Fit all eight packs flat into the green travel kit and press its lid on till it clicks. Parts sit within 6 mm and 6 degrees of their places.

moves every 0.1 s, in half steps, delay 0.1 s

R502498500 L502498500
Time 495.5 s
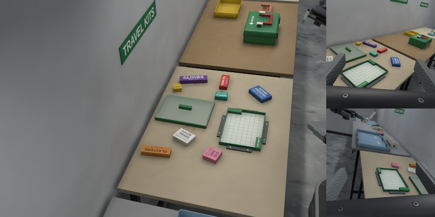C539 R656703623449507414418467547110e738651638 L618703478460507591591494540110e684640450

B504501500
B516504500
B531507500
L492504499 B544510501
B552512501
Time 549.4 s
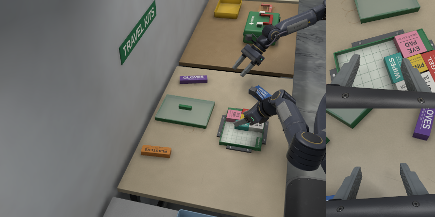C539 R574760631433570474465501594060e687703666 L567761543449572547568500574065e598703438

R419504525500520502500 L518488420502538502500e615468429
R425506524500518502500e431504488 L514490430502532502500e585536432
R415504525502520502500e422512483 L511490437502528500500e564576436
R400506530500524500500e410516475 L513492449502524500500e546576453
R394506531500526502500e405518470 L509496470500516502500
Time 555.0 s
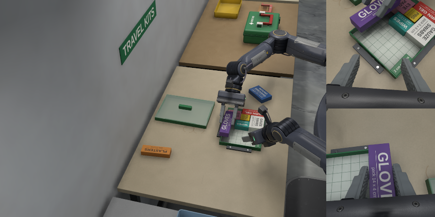C539 R553766544476569431405500532038e624727639 L573758517471571565592500540065e631709412

hold
R502498502500500500500
hold
hold
R502502500
R502506500500502498500
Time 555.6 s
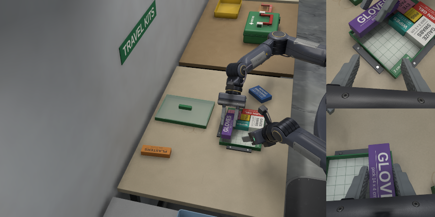C539 R554766542478569431405500530038e622727638 L573758517472571565592500540065e630709412

R502506500
R502504500
R502506500
R502510502
R502512502
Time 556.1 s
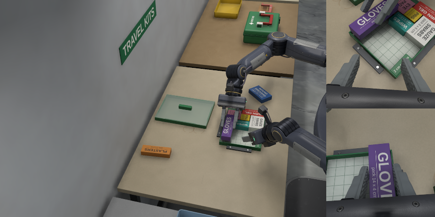C539 R554768541478569431405501531038e622728637 L573758517471571565592500540065e630709412

R502514502
R502516502
R502514502
R502512502
R500508502
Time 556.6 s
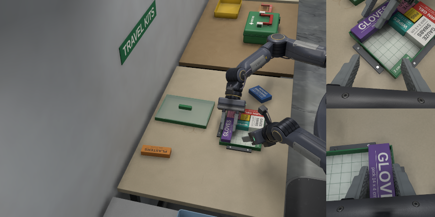C539 R554772542478569431405501531038e622731637 L573758517472571565592500540065e630709412

R498504502
R496502503500500500508
hold
hold
hold
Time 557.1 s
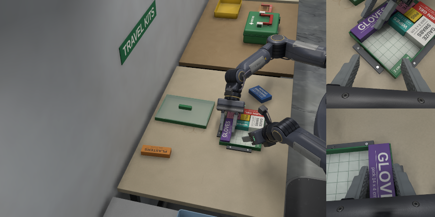C539 R553774542478569431405501530041e622732637 L573758517471571565592500540065e630709412

hold
R502498500
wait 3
R502482502
R502466502 L503498504500500500515
R504460501 L507500517
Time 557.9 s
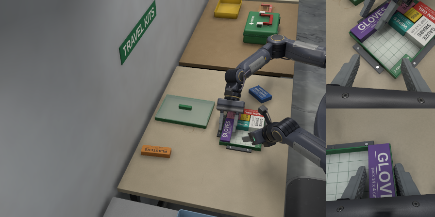C539 R553774542478569431405501531046e622731637 L573758517472571565592500540065e630709412

R506460509500502502500 L514500534
R516460542500508500500 L523502561
R528458576500516500500 L530504586498498498500e427442558
R538466599500520500500 L535506604e412440575
R542472608500520500500 L538506609500498500500e402462589
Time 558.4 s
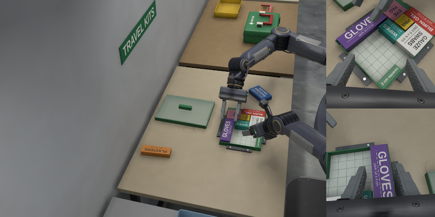C539 R556762550474569433407500537046e628723644 L577759529472571564591500540080e620701420

R543474614500522500500 L540506613500498500500e392496599
R542474612500522500500 L538506613500496500500e389522607
R542472612502522500500 L539506615500496500500e396530622
R542474610502520500500 L538504611e413530629
R542472612500522498500 L539504615500498500500e426528641
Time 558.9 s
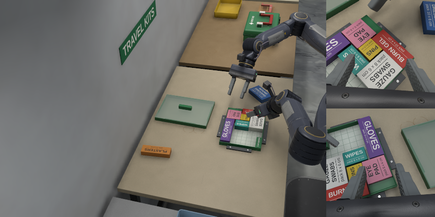C539 R567755580460569440416500555046e653716661 L586761559470572563591500542080e593700447

R544472612500522498500 L539506615498498498500e443522648
R542474610502522500500 L540506611498498498500e461520645
R542474612502522500500 L540506611500498500500e477518642
R542474610500522498500 L537504603e492514627
R540474609500522500500 L533502592500498500500e501512609
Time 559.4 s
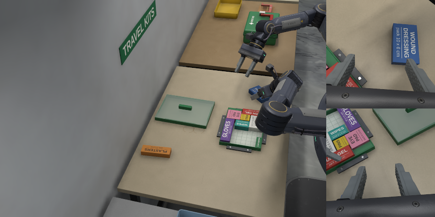C539 R578748611449570450430500571046e681712668 L596763590470573562590500544080e579705486

R538476601502520500500 L524500567
R537476593502518500500 L516502542
R526482566502514500500 L507500517
R518488544500510500500
R508494521
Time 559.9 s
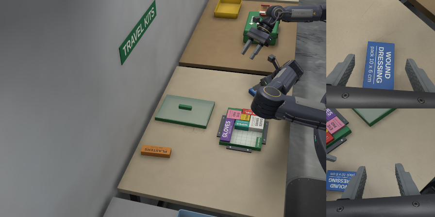C539 R588742637441570460443500582046e699710668 L602764606469573561589500545080e580707505

R503498506 L502498498
hold
hold
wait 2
R501498496 L501498496
hold
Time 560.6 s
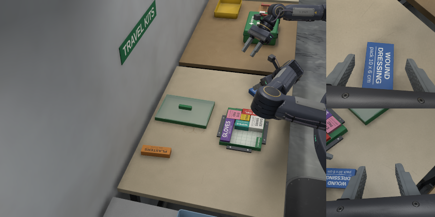C539 R589741640441570460445500583046e701710667 L602764607469573561589500545080e580707505

hold
hold
L498508502
L497518507
L496532511
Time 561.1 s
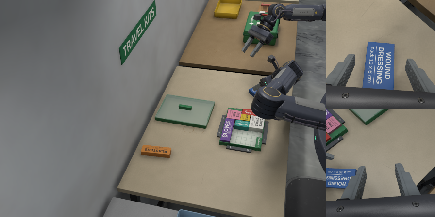C539 R589741640441570460445500583046e701710667 L601765607469573561589500545080e580708505

L494542513
L495538507
L498528500500500500475
L500514498
L502506498
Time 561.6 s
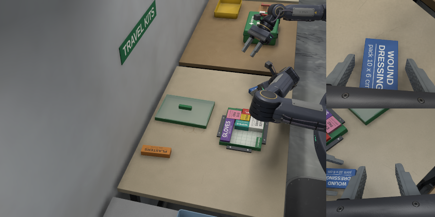C539 R589741640441570460445500583046e701710667 L600774609469573561589500545080e579714508

L502502498
hold
hold
hold
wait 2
L502478498e499494494
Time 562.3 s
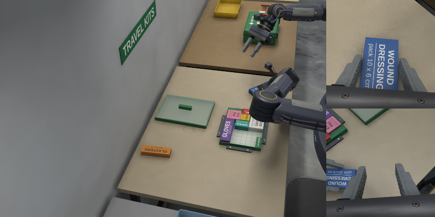C539 R589741640441570460445500583046e701710667 L600775609469573561589500545057e579714508

L499460492500498500500
L485450464500490500500
L471450430500480500500
L460466401500470500500e497470423
L453488386500466502500e497484415
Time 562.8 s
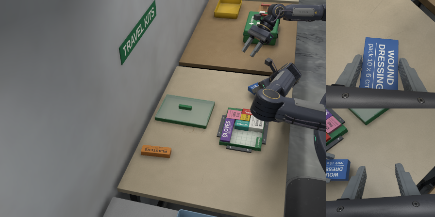C539 R589741640441570460445500583046e701710667 L598767604466573559587500550057e579707501

R500498498 L448498379500464502500e502484410
L447500375500462500500e508484405
L448500377500462500500e514484406
L450500379500464500500e520488405
R502498498 L447502375500462500500e527486402
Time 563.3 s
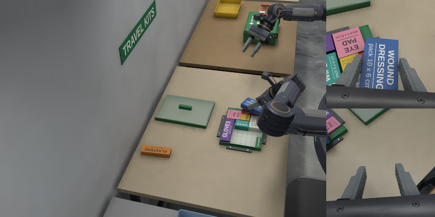C539 R588741640441570460445500583046e701710667 L585764574449573546567500574057e580703477

L450504377500464500500e536484406
L453506382498464500500e535492412
L456506392498468500500
L467506418500476500500
L480504447500484500500
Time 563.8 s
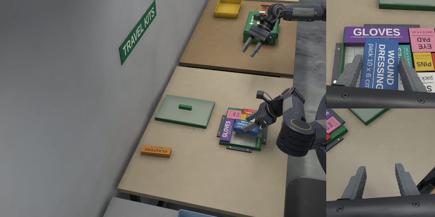C539 R588741639441570460445500583046e701710667 L570765539436573525536500593057e590700452

L489502473
hold
hold
L502498500500498500500
hold
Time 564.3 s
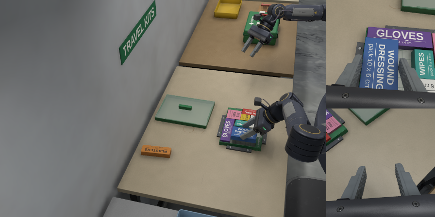C539 R588741639441570460445500583046e701710667 L567766532435573520530500596057e593699447

hold
L502504500500502502500
L500506500
L500506500
L500506500
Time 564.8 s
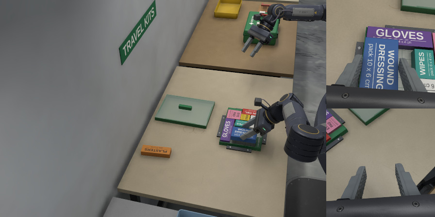C539 R588741639441570461445500583046e701710667 L567767532434573520530500596057e592700447

L502508500
L502508498
L502512498
L502514498
L502514500
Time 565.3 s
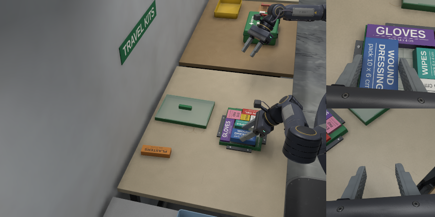C539 R588741639441570461445500583046e701710667 L567770532434573520530500596057e591702448

L502514500
L502512500
L502510498
L501506494
L498502490500500500508
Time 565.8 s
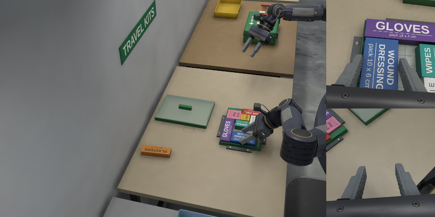C539 R588741639441570461445500583046e701710667 L567773532434573520530500596057e590705448

hold
hold
hold
hold
hold
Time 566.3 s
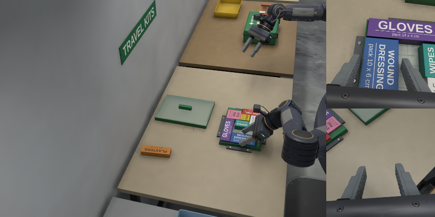C539 R588741639441570461445500583046e701710667 L567774531434573520530500596065e591705447

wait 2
L502484498e505494495
L502468498500500500496
L500458498
L492456499
L454464494
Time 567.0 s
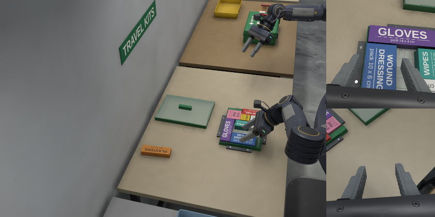C539 R588741639441570460445500583046e701710667 L566767531434573520530500596065e593701446

L412474487500498502500e515496481
L385486484502496502500e505514485
L375494484502496502500e495520495
L373498482501496504500e489522504
L373500482501496504500e482526511
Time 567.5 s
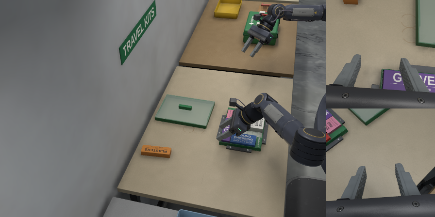C539 R588741639441570461445500583046e701710667 L543763529434572519527500596061e595700443

L375500484501496504500e477528518
L373500484501496504500e472528527
L373500484501496504500e469532534
L373500484501496504500e467538540
L381500485500496502500e468536546
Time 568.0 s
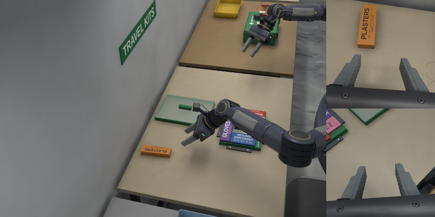C539 R588741639441570461445500583046e701710667 L508763524431571517524500597061e589707449

L392502487500496502500e468540550
L419502490e475532543
L446502493
L475500496
L494500499500500502500
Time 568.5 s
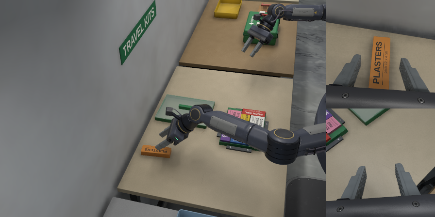C539 R588741639441570461445500583046e701710667 L483763521430570515521500598061e582715460

hold
hold
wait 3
L500498502
hold
hold
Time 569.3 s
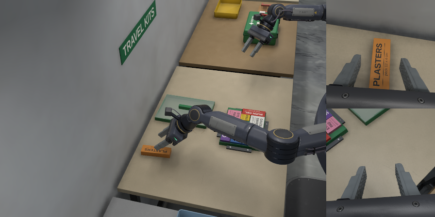C539 R588741639441570461445500583046e701710667 L482763521430569515521500598061e582715460

hold
L496508499
L490518502
L485534505
L481542505
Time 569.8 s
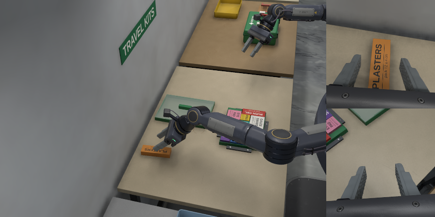C539 R588741639441570461445500583046e701710667 L480766522430569515521500598061e581717462

L487538504500500502500
L496526501500500502474
L502516498
L502506498
hold
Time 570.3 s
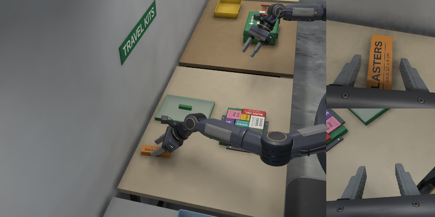C539 R588741639441570461445500583046e701710667 L477774523429569515521500598061e580722465

hold
hold
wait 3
L502482498
L506466499
L529452505
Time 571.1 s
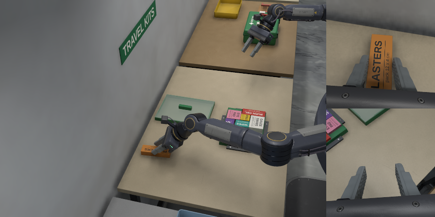C539 R588741639441570461445500583046e701710667 L477773523429569515521500598037e580722465

L559452512
L586468517500502500500e521464458
L605488522500504500500
L616498522
L616500524500504500500
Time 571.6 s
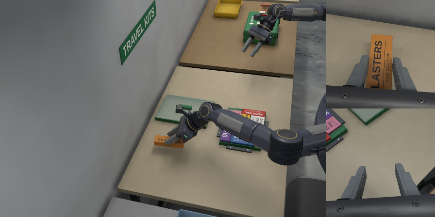C539 R588741639441570460445500583046e701710667 L494764526429569516523500597037e584712456

L614500524
L618500524e515484481
L616500524500504498500e512488486
L616500524e507488493
L614498524500504500500
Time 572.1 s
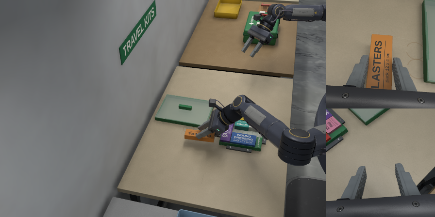C539 R588741639441570460445500583046e701710667 L522764532429569518525500597037e589705449

L616500524
L614502524502502500500
L616504524502504500500
L607504522e482504536
L599506521500502498500e477508545
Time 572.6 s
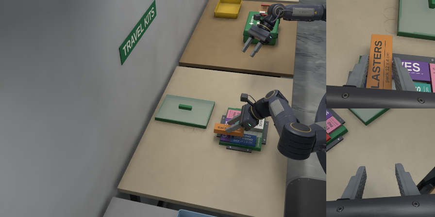C539 R588741639441570460445500583046e701710667 L556765539430568521528500596037e589702453

L572504516500502498500e481506542
L548502510
L525502504
hold
hold
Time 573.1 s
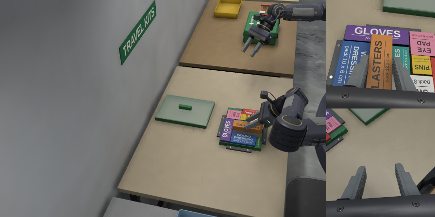C539 R588741639441570460445500583046e701710667 L573766543431569522529500596037e584703461

hold
L500502498
L500506498
L502506498
L502506500
L502508500
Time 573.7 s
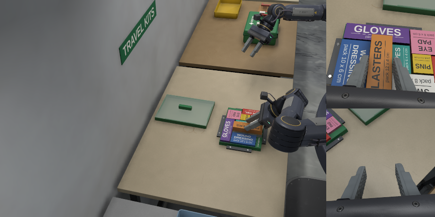C539 R588741639441570460445500583046e701710667 L573767543431569522529500596037e584704461

L502510498
L502510498
L502514498
L502514500
L502514500500500500508
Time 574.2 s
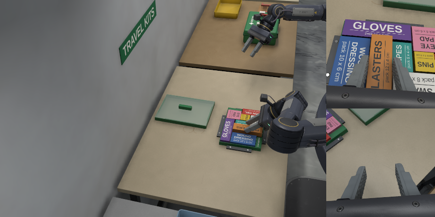C539 R588741639441570461445500583046e701710667 L573770543431569522530500596037e583706462

L500508498
hold
L502500498
hold
hold
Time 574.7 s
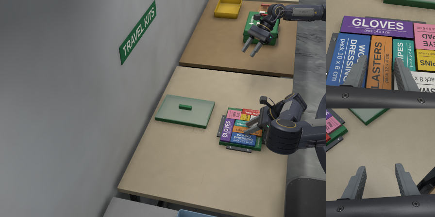C539 R588741639441570461445500583046e701710667 L573772543431569521529500596045e583707463

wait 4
L502500498
hold
hold
L500484498
L500470498500500500492
L498460500
L491460506
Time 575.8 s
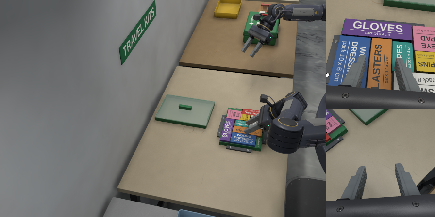C539 R588741639441570460445500583046e701710667 L573770543431569521530500596045e584705462

L460468527e501492504
L426480552500502500500e491508520
L406490567e484514535
L398496569e480520546
L395498572e477528555
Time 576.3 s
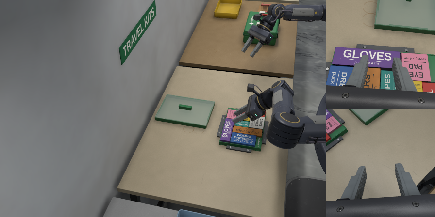C539 R588741640441570461445500583046e701710667 L559763553431569522530500595037e583703466

L395500572500502500500
L393500574
L397500571
L400500568
L410500563e492534570
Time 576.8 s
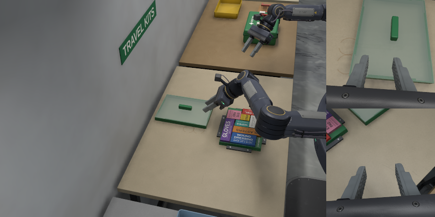C539 R588741640441570461445500583046e701710667 L530763573432570522531500595037e578709483

L431500547
L456500528
L480498512500502502500
L496500503
hold
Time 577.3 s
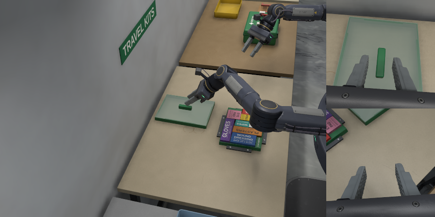C539 R588741640441570461445500583046e701710667 L515763584432570522531500595037e577714496

hold
L494506501
L486516502
L483532505
L483542505502502500500
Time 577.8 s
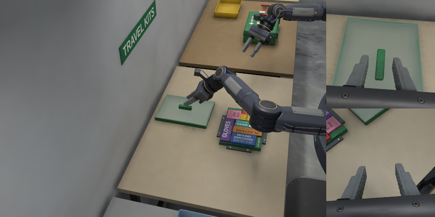C539 R588741640441570460445500583046e701710667 L513764584432569523532500595037e577716497

L489538504
L496528499500500500463
L502514498
L504506497
L502502498
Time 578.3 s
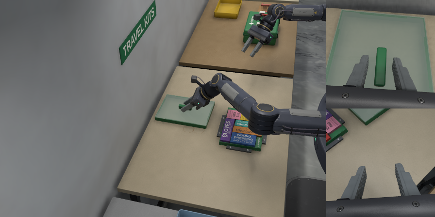C539 R588741640441570460445500583046e701710667 L510774586432570523532500595037e577721499

hold
hold
hold
hold
L502486498
L505468495500502500500
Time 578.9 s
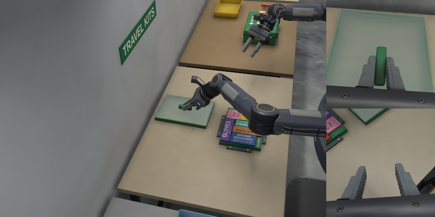C539 R588741640441570460445500583046e701710667 L510774586432569523532500595015e577721499

L520448488500514500500
L541444477500528500500
L563460464500544500500e503480400
L578484460502556500500
L583496455502560500500
